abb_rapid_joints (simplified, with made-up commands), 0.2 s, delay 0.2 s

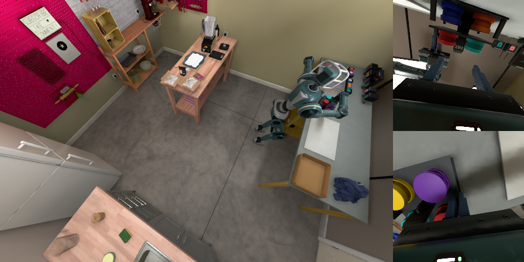R joints 86 -11 -94 65 -93 84 -79, 445 138 72, 2 1 -100, -43 -90 -2, 4. L joints -31 95 -31 135 92 57 144, 359 265 117, 91 -40 0, 40 91 -2, 68. Torso joints 400. Base. Camera -783 -1209 1476, -15 39 -91, 96 28 -4
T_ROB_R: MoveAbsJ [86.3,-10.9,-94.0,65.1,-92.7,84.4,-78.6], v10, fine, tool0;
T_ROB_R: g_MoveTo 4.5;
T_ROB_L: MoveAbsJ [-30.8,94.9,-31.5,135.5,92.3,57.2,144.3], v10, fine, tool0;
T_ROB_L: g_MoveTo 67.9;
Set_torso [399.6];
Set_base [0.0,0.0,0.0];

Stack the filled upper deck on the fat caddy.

T_ROB_R: MoveAbsJ [85.3,-11.1,-94.8,64.5,-93.3,83.6,-78.8], v20, fine, tool0;
T_ROB_R: g_MoveTo 19.5;
T_ROB_L: MoveAbsJ [-30.8,94.8,-31.5,135.5,92.3,57.1,144.3], v10, fine, tool0;
Set_base [0.1,0.2,0.0];
